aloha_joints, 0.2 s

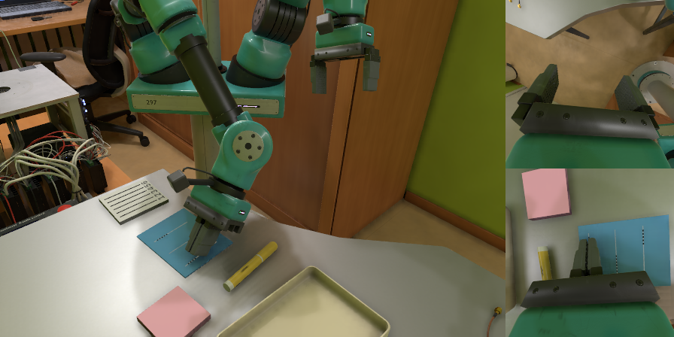R joints -29 73 81 -84 53 -51, 756 104 24, 54 -38 -75, -58 -82 0, 1. L joints 16 13 119 139 -21 -22, 517 345 224, 44 6 -90, -53 -79 -31, 94. Camera 1220 231 504, -83 -6 -56, -8 100 1
[0.272, 0.221, 2.077, 2.431, -0.364, -0.386, 1.00, -0.502, 1.279, 1.416, -1.461, 0.933, -0.897, 0.01]

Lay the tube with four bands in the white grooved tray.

[0.272, 0.221, 2.078, 2.431, -0.364, -0.386, 1.00, -0.502, 1.272, 1.430, -1.466, 0.931, -0.888, 0.05]
